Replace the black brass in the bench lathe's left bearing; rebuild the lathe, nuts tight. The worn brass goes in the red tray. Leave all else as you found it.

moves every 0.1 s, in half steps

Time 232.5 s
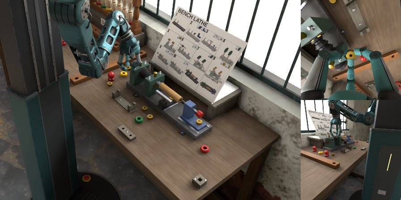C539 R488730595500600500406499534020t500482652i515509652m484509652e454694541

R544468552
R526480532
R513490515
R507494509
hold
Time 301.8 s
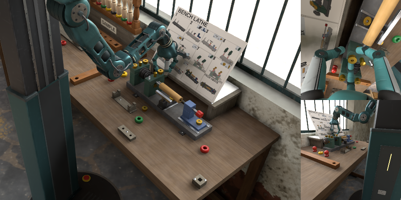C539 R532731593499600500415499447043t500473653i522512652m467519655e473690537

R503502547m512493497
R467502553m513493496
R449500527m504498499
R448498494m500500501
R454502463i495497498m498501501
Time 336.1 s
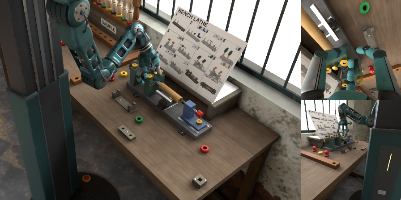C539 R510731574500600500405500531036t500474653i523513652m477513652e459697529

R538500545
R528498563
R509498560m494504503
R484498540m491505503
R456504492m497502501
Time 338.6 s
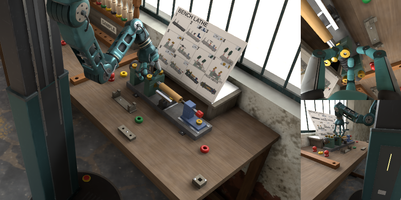C539 R509731583501600500405501531037t500467654i523513652m482510651e461695535

R463504473t500508498m492505502
R475502457t500511498m500500499
R500496463t500510498m504498499
R520498490t500502499
R529504521498498501500t500498500
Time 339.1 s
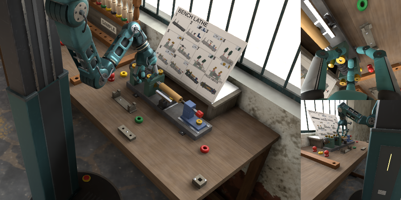C539 R508731577501600500405501531035t500476652i523513652m477514653e458697530

R530504533498486501500
R522500527500474500500
R512498513502468499500
R505496505502470499500
R502498501500482500500
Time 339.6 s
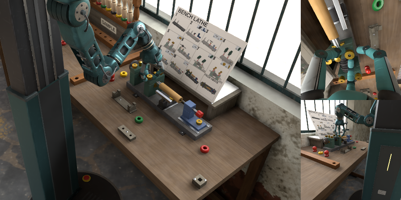C539 R513731582500600500400500508036t500474652i523513652m477513653e461696532

R502500501500494500500
hold
R501502502
hold
hold
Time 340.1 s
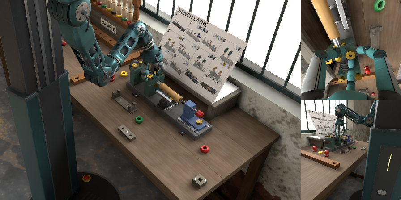C539 R513732582500600500400500507036t500474652i523513652m477513653e461696532

hold
R499500498
hold
hold
hold
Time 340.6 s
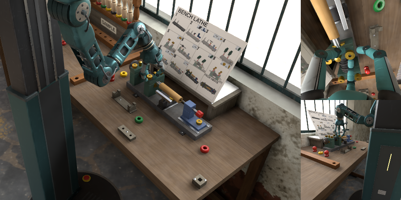C539 R513732582500600500400500507036t500474652i523513652m477513653e461696532

hold
Rt500504500i497498500m505497499
hold
R500500500t500504500i497498500m505497500
Rt500504500i497498500m504498500
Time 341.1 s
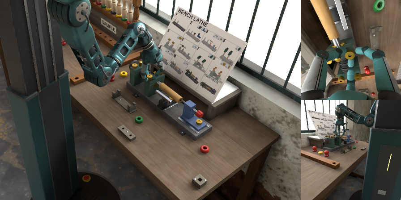C539 R513732582500600500400500507029t500478652i520512652m481511652e461696532

Rt500502500i497498500m499500500
Rt500499500i497498501
Ri496498501
Ri496498500
Ri495497500
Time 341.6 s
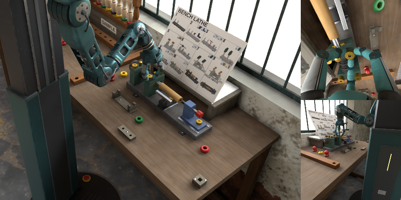C539 R513732582500600500400500507026t500477653i516509653m480512652e461696532

Ri495497500
Rt500501500i498499499m501499500
Rt500513494i485491490m515491492
Rt500520490i477487483m523486486
Rt500520490i476486482m524486485
R501498502500504500500t500522488i473484479m528484481
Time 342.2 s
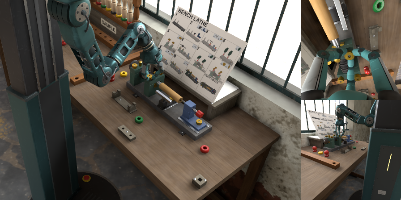C539 R513732582500600500400500508020t500480651i512507651m482510651e461696531

R501498502500510500500t500525486i470482475m532482477
R501498502500518500500t500528483i466481470m535480472
R501498502502526499500t500531480i463479465m539478467
R501496504501532498500t500534477i461478461m542476462
R503496503499536498500
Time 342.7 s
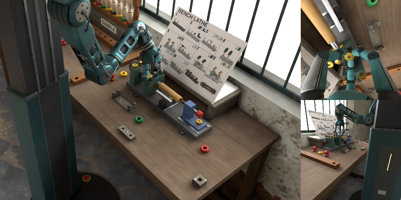C539 R513732582500600500404500528018t500481651i511506651m482510651e461695533

R503496503500536500500
R503496503500536500500
R505496503500532500500
R505496503500524500500
R506496500499516498500
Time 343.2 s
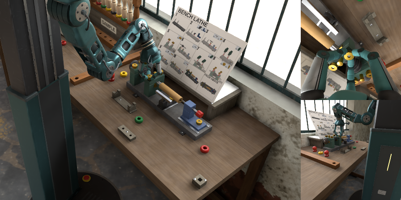C539 R512732582500600500413500550018t500480651i510506651m483510651e464693537

hold
hold
R506496500502504499500t500527484i469483474m533481475
R506494500t500510496i488493493m513493494
Rt500499500i500500501m500500501
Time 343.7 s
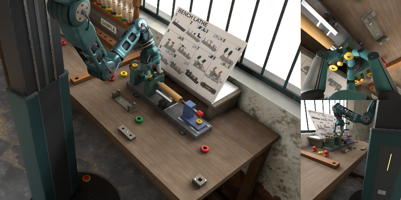C539 R512732582500600500414500552020t500479651i511506651m482510652e464693538

R506490500t500499500i501501500m499500500
R506478498t500499499i501501499m499501499
R507464496t500498500i501500499m499501499
R515462485503504497500t500494500i505503499m496502499
R529470471507506494500t500488501i515509501m490506501
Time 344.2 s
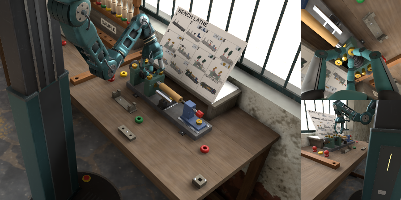C539 R515725580502600502416501554029t500474651i515509651m479512651e465693538

R551488452501508498500t500489501i516509501m490506501
R571504436497510503500t500493501
R580512432495510505500
R580514430497510503500i503502500
R580514430498510501500
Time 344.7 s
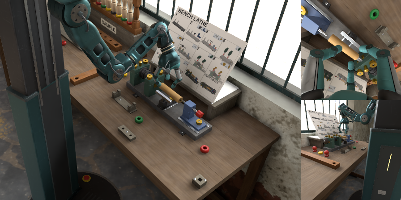C539 R532726565500600500421500561053t500465652i530517652m470517652e473692533

R580512430499512498500
R577510428499512498500
R577512428499510498500
R580512430499510498500
R580512430500512500500
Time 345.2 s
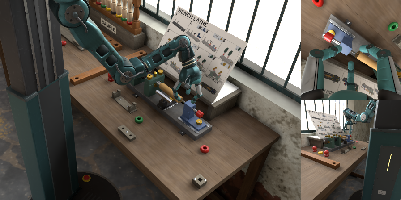C539 R556729543500600500428500569054t500465652i531518652m470517652e484689527

R577512433500512500500
R570510439499510498500
R551506454499506498500
R531504470499504498500
R517502485
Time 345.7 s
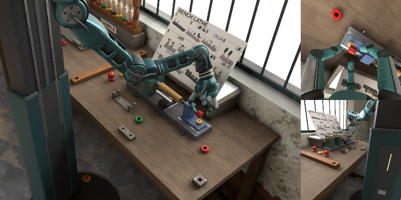C539 R570732530500600500433500574054t500465652i531518652m470517652e496682523

R509500493
hold
hold
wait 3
R501500502
hold
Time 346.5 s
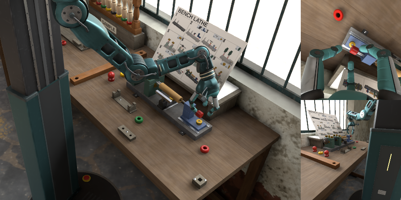C539 R571732530500600500433500574054t500465652i531518652m470517652e496682523

hold
hold
R501512502500502500500
R500524506
R500532506
R501536504500502500500
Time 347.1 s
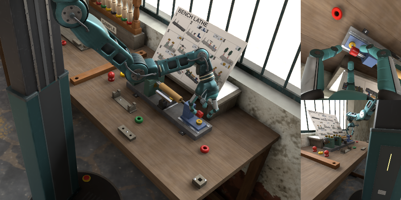C539 R571736531500600500434500575054t500465652i531518652m470517652e496681523

R500532500
R500522500
R500512500
hold
hold
Rt500503500i498499500m502499500
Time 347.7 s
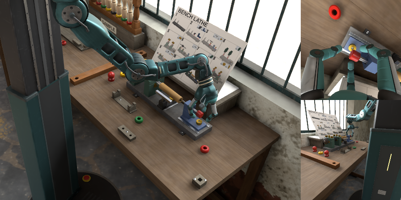C539 R571741531500600500434500575054t500465652i531518652m470517652e497681524

Rt500508500i493496500m507496500
Rt500512500i490494500m510494500
Rt500512500i490494500m510494500
Rt500502499i497498499m503498499
Rt500506497i491495496m508495496
